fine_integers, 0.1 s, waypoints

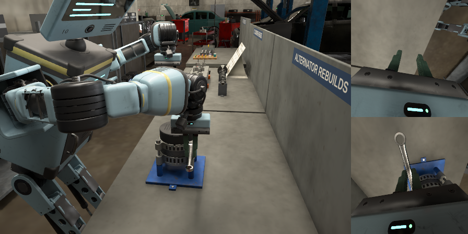R 523 -207 1000, 0 0 -100, -100 -1 0, 12. L 396 217 1112, 0 0 -100, -100 1 0, 40. Base. Camera 569 -884 1397, -12 92 -38, 99 12 -2
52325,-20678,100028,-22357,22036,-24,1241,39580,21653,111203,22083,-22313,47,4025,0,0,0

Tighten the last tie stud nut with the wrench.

54244,-23967,101528,-22169,22263,-7,8,39520,21521,111208,21916,-22438,29,4026,21,4,3
